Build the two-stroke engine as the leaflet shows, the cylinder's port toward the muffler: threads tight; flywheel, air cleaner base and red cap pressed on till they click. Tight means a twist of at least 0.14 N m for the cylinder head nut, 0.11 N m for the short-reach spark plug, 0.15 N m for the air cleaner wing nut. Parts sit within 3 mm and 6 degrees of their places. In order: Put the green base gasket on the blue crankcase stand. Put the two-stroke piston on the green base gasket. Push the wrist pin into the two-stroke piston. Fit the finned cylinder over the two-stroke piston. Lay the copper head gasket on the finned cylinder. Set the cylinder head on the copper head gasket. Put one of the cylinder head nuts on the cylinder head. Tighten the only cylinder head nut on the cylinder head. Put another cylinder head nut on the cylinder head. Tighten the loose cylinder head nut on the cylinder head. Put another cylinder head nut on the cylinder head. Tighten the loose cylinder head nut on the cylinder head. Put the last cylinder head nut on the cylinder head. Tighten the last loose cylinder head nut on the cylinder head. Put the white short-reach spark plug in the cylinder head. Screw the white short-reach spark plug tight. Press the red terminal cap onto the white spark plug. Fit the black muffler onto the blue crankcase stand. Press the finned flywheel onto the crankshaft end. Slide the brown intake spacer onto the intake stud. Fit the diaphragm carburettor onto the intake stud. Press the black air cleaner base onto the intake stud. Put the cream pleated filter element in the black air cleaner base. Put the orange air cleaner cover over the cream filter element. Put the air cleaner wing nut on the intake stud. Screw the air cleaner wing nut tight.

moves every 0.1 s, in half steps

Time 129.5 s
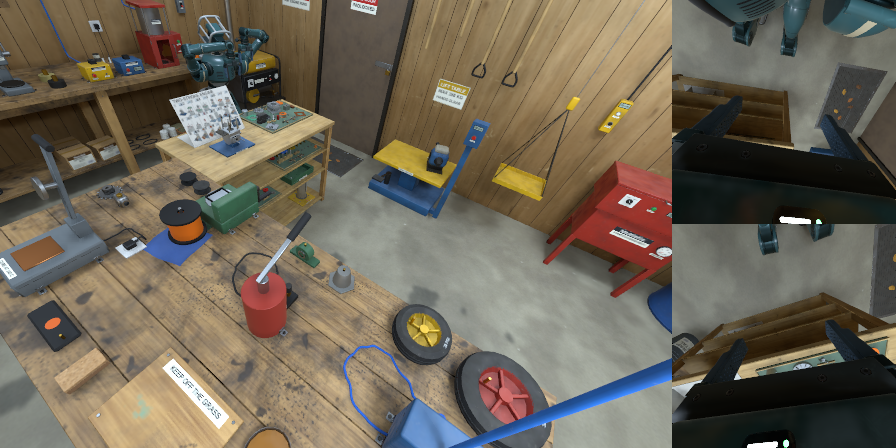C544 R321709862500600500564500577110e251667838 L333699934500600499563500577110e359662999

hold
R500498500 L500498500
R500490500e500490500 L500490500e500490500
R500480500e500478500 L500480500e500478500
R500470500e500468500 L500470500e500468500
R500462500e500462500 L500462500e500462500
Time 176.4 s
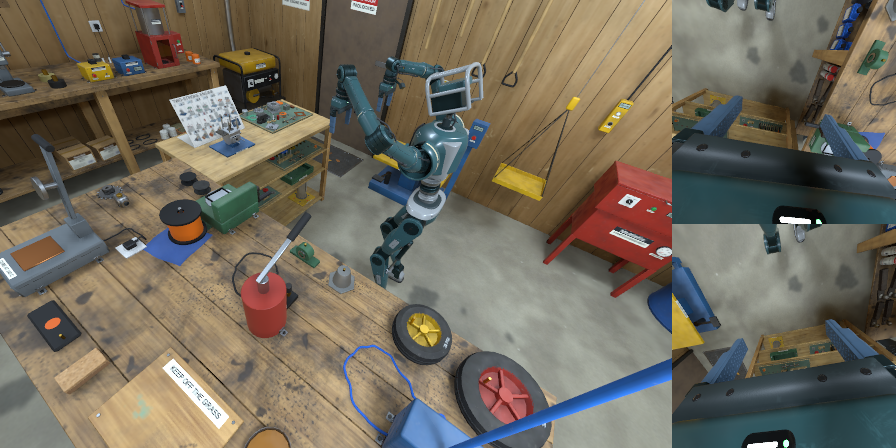C544 R585652637500600500444500417110e656610665 L522641537500600500445500417110e557620478

B539498511
B536499510
B532499509
B529499508
B525499507
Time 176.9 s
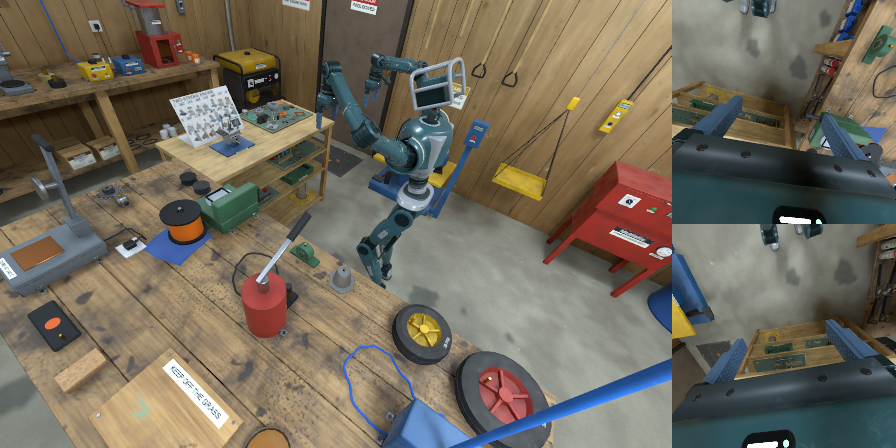C544 R568652644500600500447500415110e636610676 L508641542500600500448500415110e544620485

B521499506
B517499505
B514499504
B510499503
B506500502
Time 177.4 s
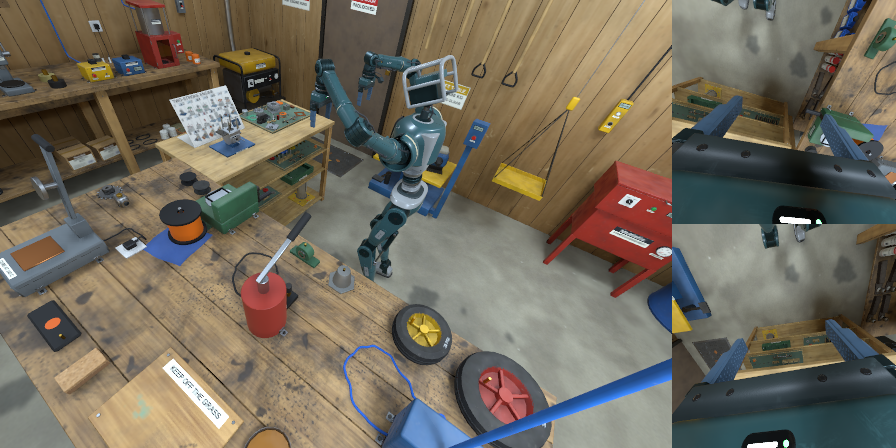C544 R561652648500600500448500414110e627610681 L502641545500600500449500414110e539620489

hold
B503498502
B508494507
B514490512
B520487517
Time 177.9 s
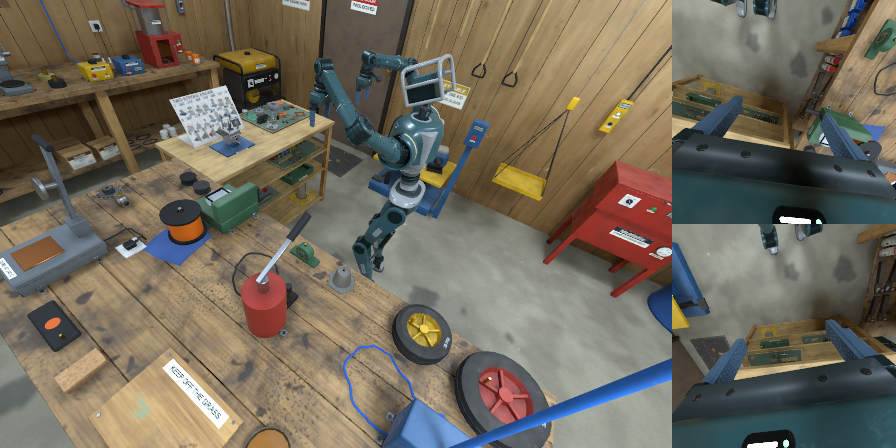C544 R557652651500600500451500413110e623610685 L501641546500600500451500413110e538620491

B525484522
B530480527
B535477531
B540475534
B544473538
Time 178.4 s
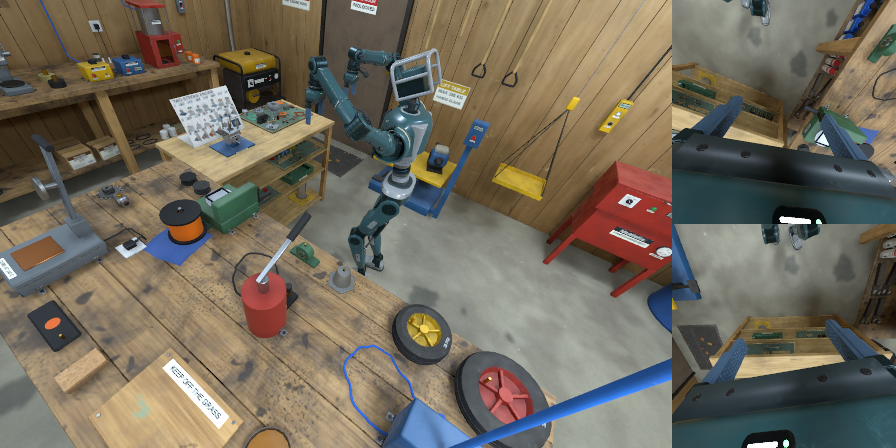C544 R538652661500600500461500408110e602610701 L494641551499600500461500408110e538620499

B547470541
B550468544
B553467546
B555466548
B557464549
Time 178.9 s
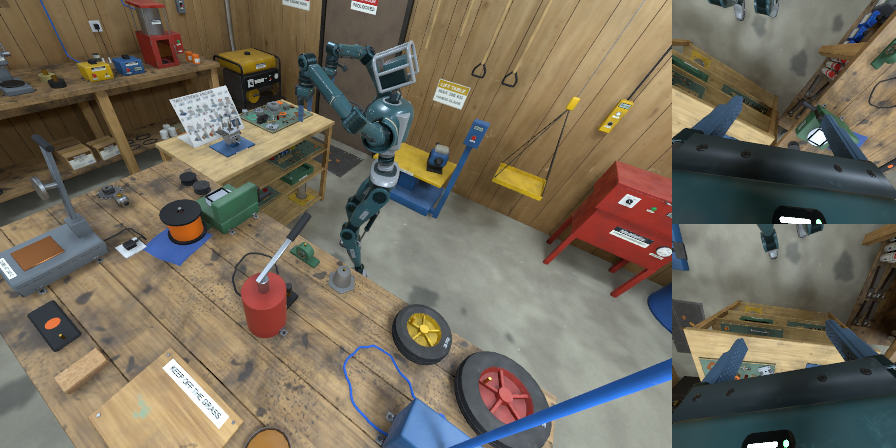C544 R508652673500600500477500403110e565610723 L484641557499600500477500403110e535620513

B558464550
B559464551
B559464551
B558464550
B556465549
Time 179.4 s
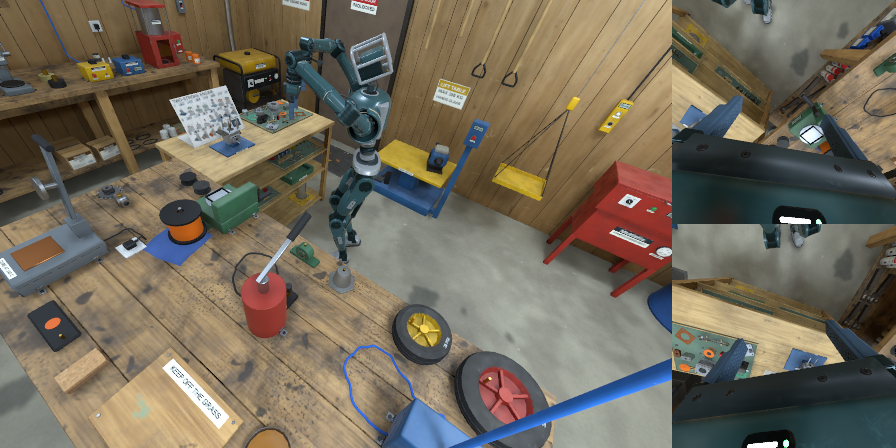C544 R472652680500600500496500400110e519610740 L470641561500600500496500400110e530620528

B555466548
B553467546
B550468544
B546471540
B542473537
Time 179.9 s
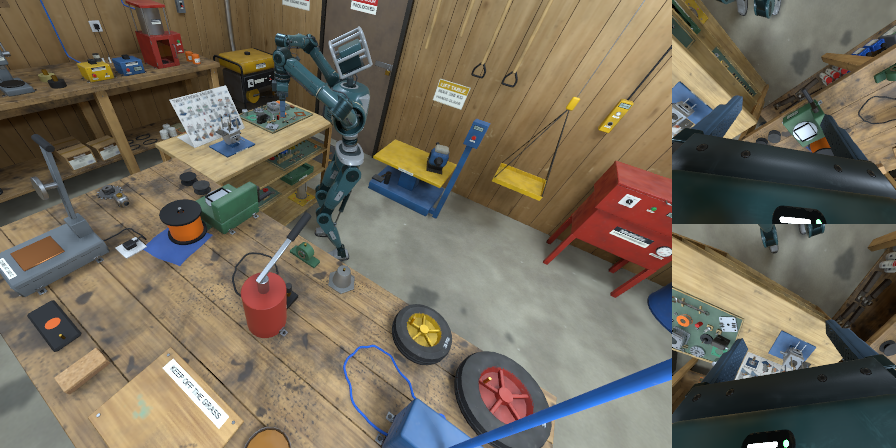C544 R441652680500600500512500401110e476610747 L459641563500600500513500401110e522620540

B538475534
B534478530
B529481525
B524484521
B518488516
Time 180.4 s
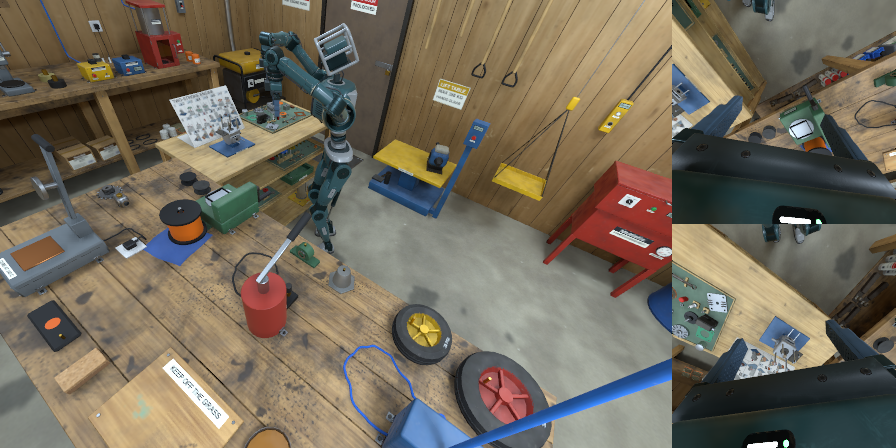C544 R423652678500600500522500402110e449610748 L451641563500600500522500403110e517620547

B513492512
B507495507
hold
hold
R492514525500500500494
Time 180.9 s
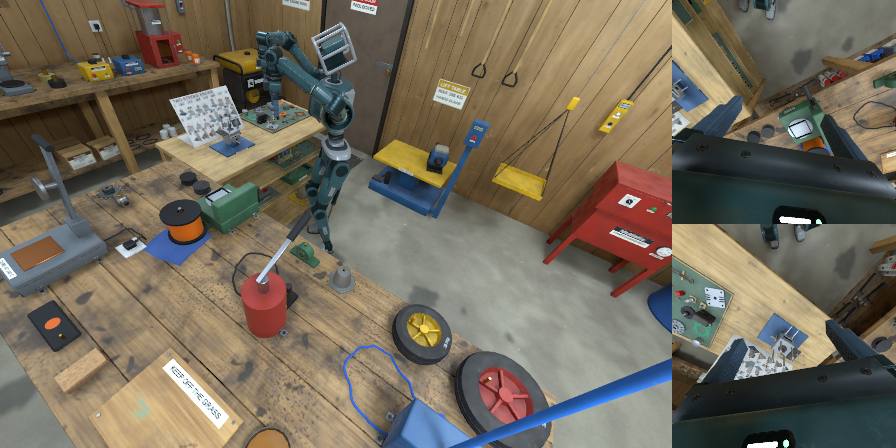C544 R420652677500600500524500403110e443610747 L451641563500600500524500403110e516620548

R479530552
R468546580
R463554597e511544579
R461560603e517548581
R459560603500502500500e518552575
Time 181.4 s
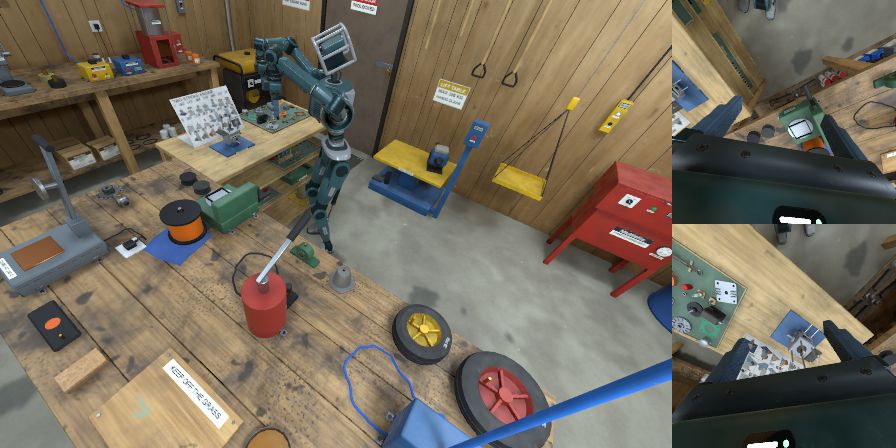C544 R411666701500600500523500403104e445620765 L451641563500600500524500403110e516621548

R459562603500514500500e520552569
R457564604500530500500e524550562
R457564602502546501500
R456564599502560501500
R457564596500572500500
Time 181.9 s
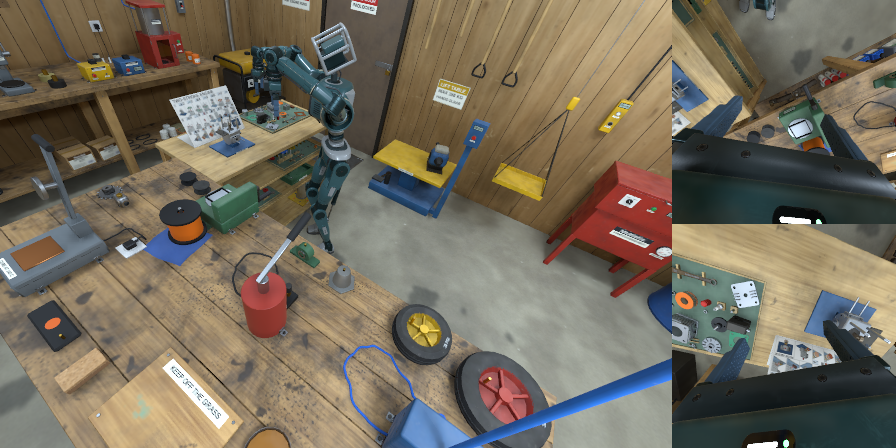C544 R399683728500600500484500401104e451634781 L451641563500600500524500403110e516620548

R458564594500580500500
R459562590500582500500e514526521
R461560584502582501500e512524516
R461556578502580501500e506534514
R461558576500580500500
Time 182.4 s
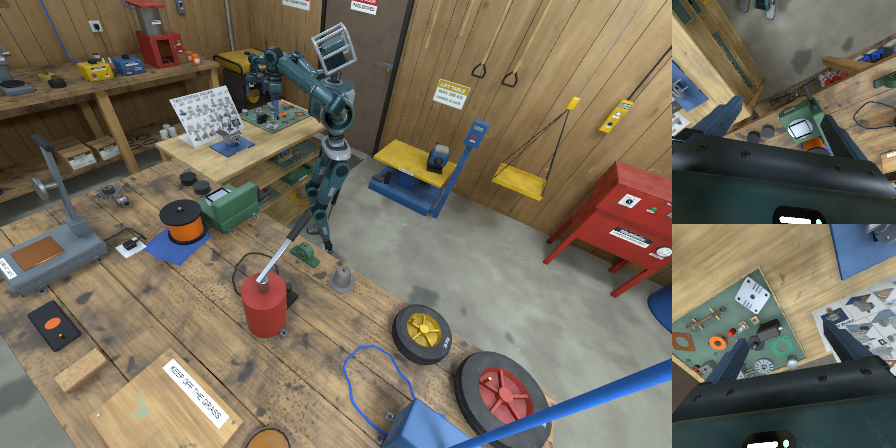C544 R389699751500600500420500439104e455643787 L451641563500600500524500403110e516620548

R461560578500582500500
R461564578500582500500
R461566578502580501500
R461570578502580501500
R456574580500580500500
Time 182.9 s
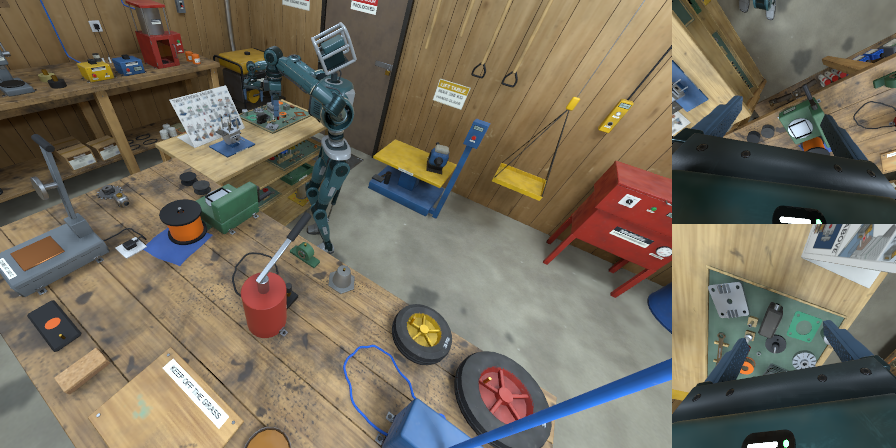C544 R378718773501600500401501511104e452649787 L451641563500600500524500403110e516620548

R453578582499574502500
R458578575501562503500
R463574564501548503500
R472560543499532502500
R480544525499518502500
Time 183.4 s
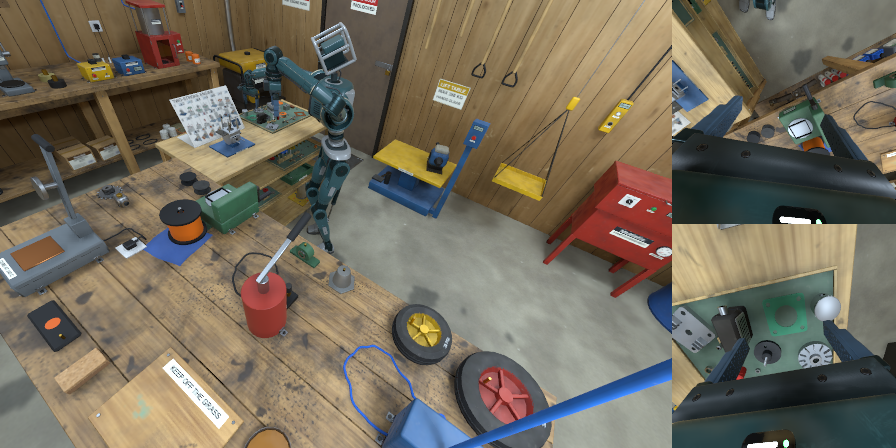C544 R370736790501600500417501555104e441659778 L451641563500600500524500403110e516620548

R489524509501508503500
R495508503
hold
hold
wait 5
R498500499
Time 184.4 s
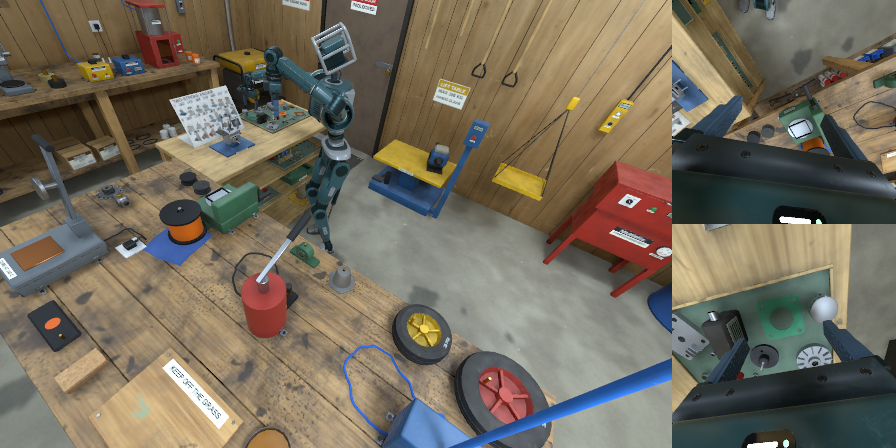C544 R369738791500600500418499557104e439662776 L451641563500600500524500403110e516620548

hold
hold
hold
R510504509501500498490
R519510519
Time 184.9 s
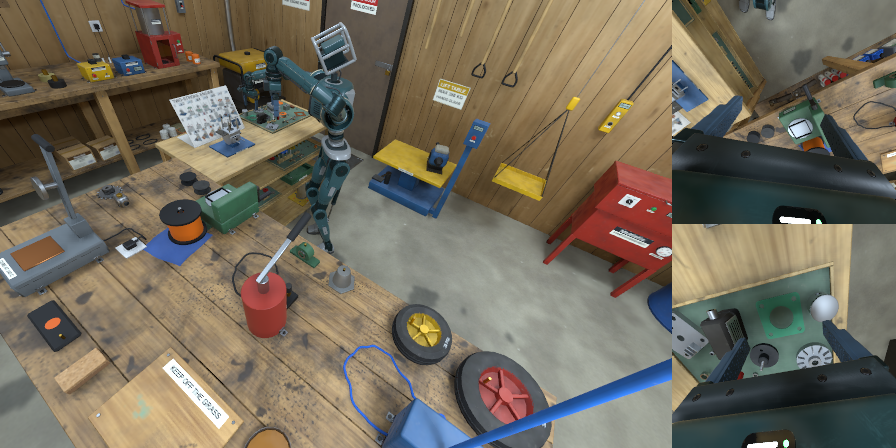C544 R370739792500600501418500557098e439662776 L451641563500600500524500403110e516620548

R525514527503500499500
R522514524503500499500
R514522515
R505534504
R500540500
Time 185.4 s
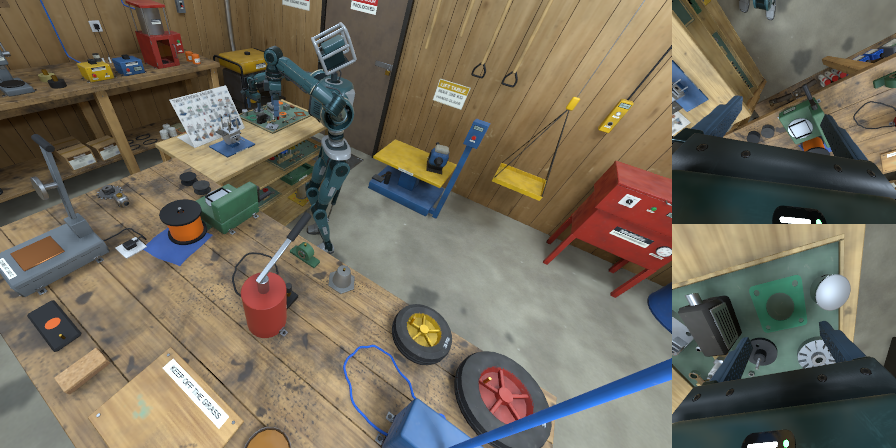C544 R374745796501600502418500557094e442664778 L451641563500600500524500403110e516620548

R498538499
R498538499
R500538500
R498538499
R498536499
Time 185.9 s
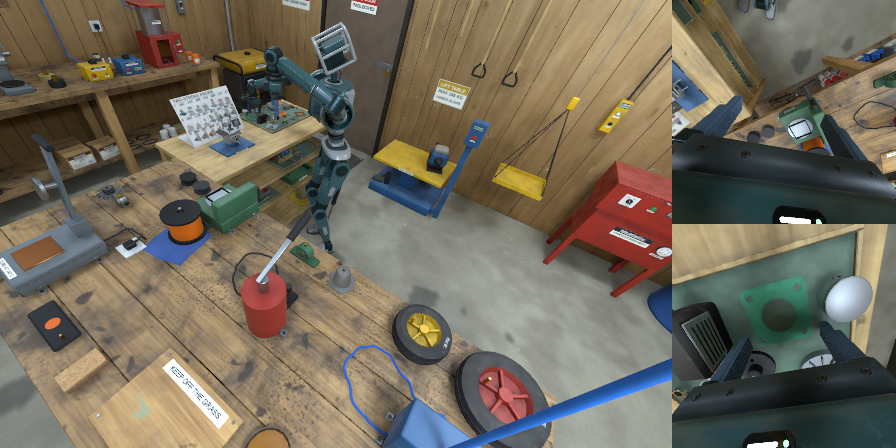C544 R373756796501600501418500557094e439671774 L451641563500600500524500403110e516620548

R498528499
R500516500
R500506500
hold
hold
R500500500500500500479
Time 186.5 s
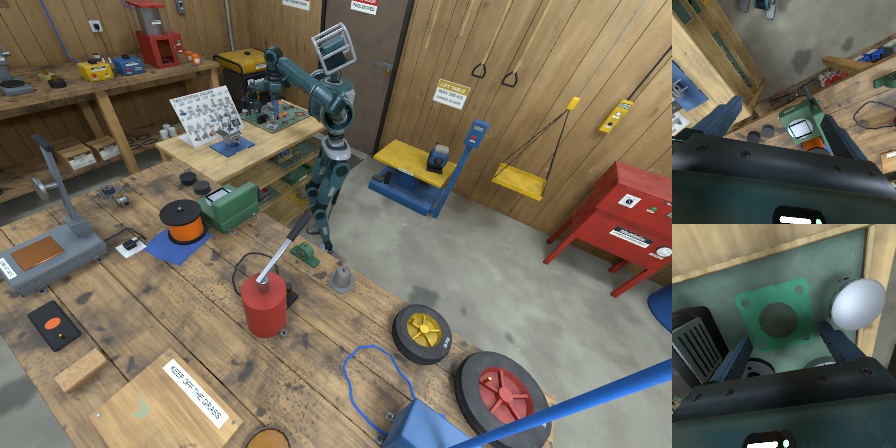C544 R373759796501600501418500557094e438674772 L451641563500600500524500403110e516620548

hold
hold
hold
hold
hold
R500478500
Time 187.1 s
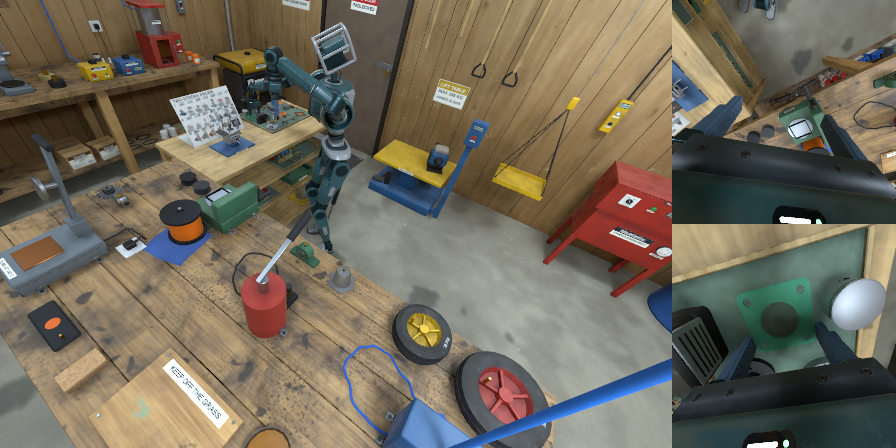C544 R373759796501600502418500557083e438674772 L451641563500600500524500403110e516620548

R502454501
R504434501
R505428497
R506432495
R506442495
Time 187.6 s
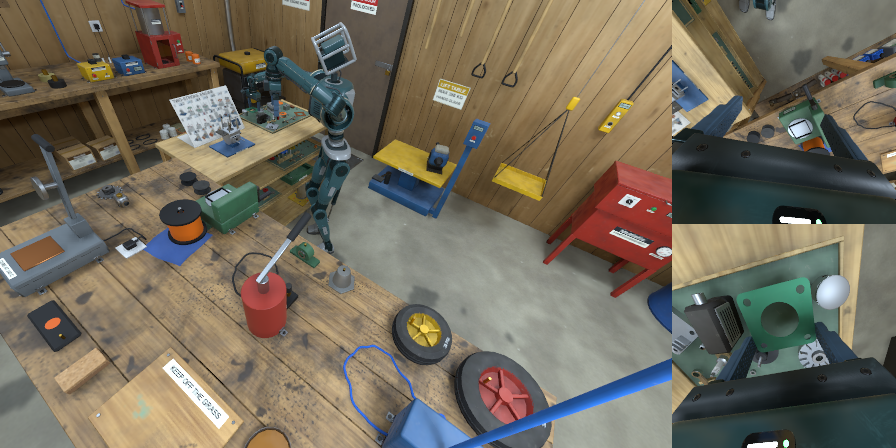C544 R374741795501600502418499557083e443663780 L451641563500600500524500403110e516620548

R500454500
R494466505
R494482505
R497494501
hold
R500500500
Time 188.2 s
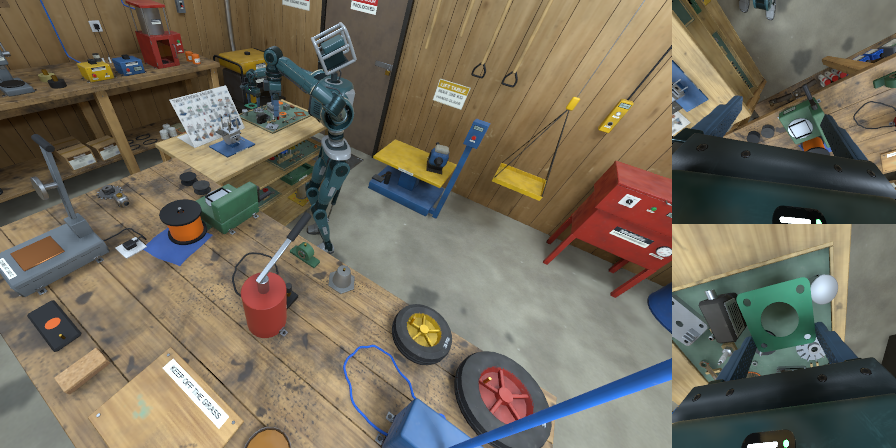C544 R373735796501600502418500557083e444660781 L451641563500600500524500403110e516620548

B501500501
B506505503
B514511506
B520516508
B517514507
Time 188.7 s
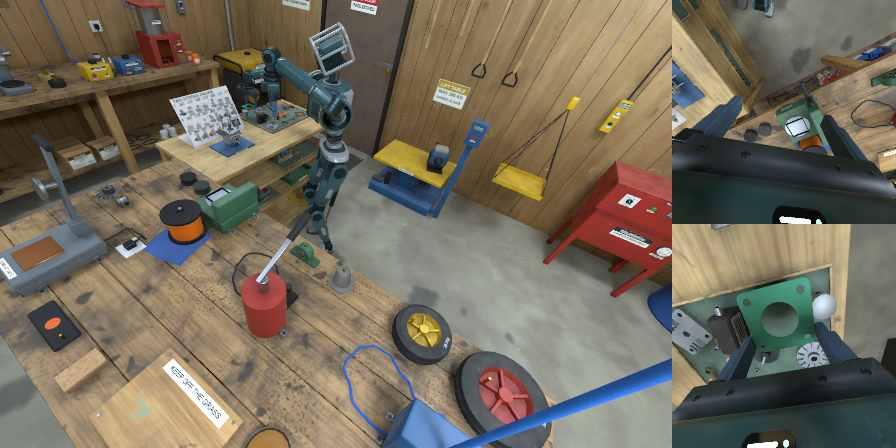C544 R368735788501600501417500556083e438660774 L449641557499600500526500403110e514620543

hold
R505500506500500500500
hold
hold
hold
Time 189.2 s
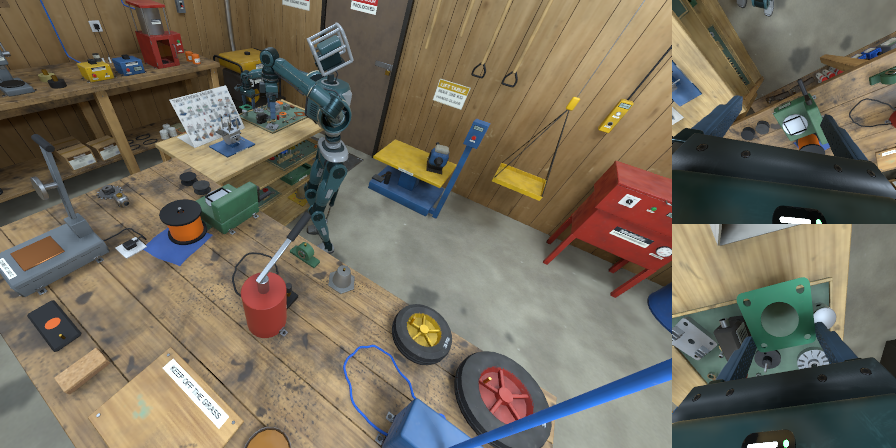C544 R366735786501600502417500555083e436660772 L448641554500600500526500403110e513620541

hold
hold
hold
hold
R502498494
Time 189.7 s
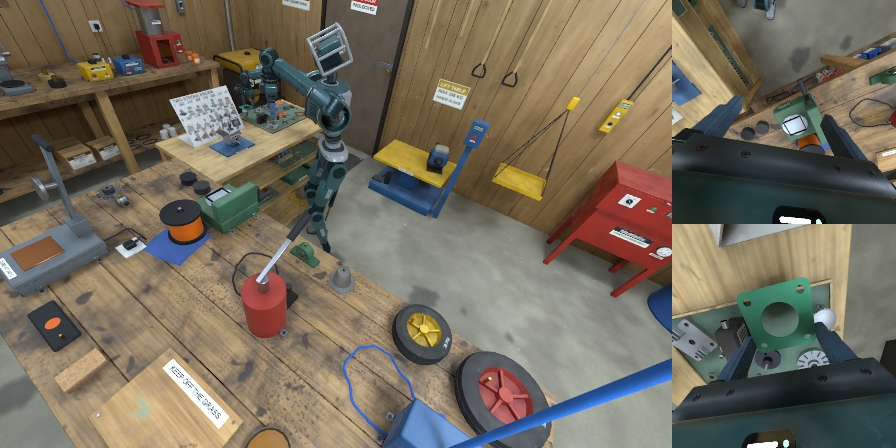C544 R366735785501600502416500555083e436660772 L448641554500600500526500403110e513620541

R508490473
R516480448
R521468419
R521460400
R516454388498502499500
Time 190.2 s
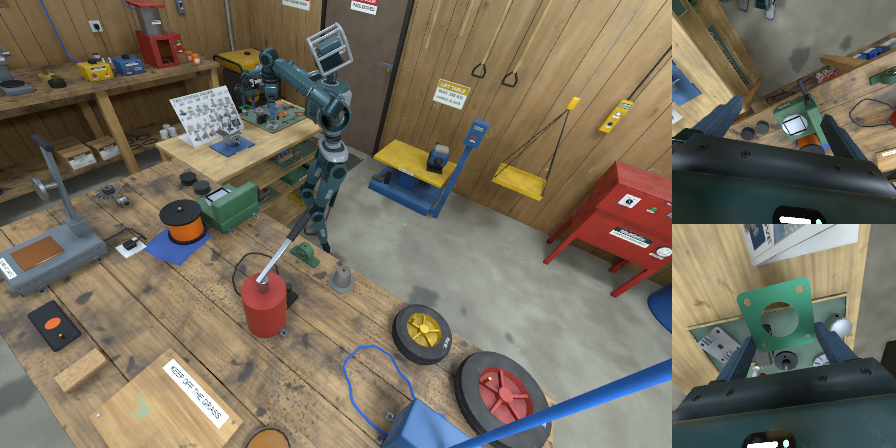C544 R369729769500600502416499555083e442655777 L448641554500600500526500403110e513620541

R513452387
R506452387e485476483
R502452385498502499500e472470470
R497452384
R492452386
